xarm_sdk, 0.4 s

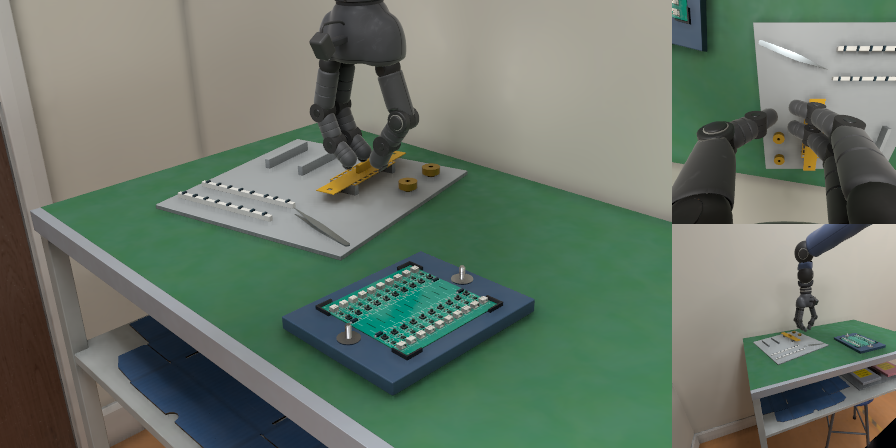R 866 -26 864, 0 0 -100, -35 94 0, 13, tips 0 -20 176, 15 15 177, -15 16 177. Camera 390 -819 1189, 43 80 -41, 87 -50 -5
arm.set_servo_cartesian([866.4, -25.8, 863.6, -179.8, -0.1, -159.4])
arm.set_gripper_position(73)
arm.move_thumb(0.0, -20.0, 175.9)
arm.move_index(15.2, 15.4, 177.4)
arm.move_middle(-15.2, 15.8, 177.4)

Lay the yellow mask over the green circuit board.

arm.set_servo_cartesian([888.8, 24.8, 864.3, -179.8, -0.1, -157.4])
arm.set_gripper_position(75)
arm.move_thumb(0.0, -19.0, 176.7)
arm.move_index(15.2, 17.7, 178.2)
arm.move_middle(-15.2, 17.3, 178.2)
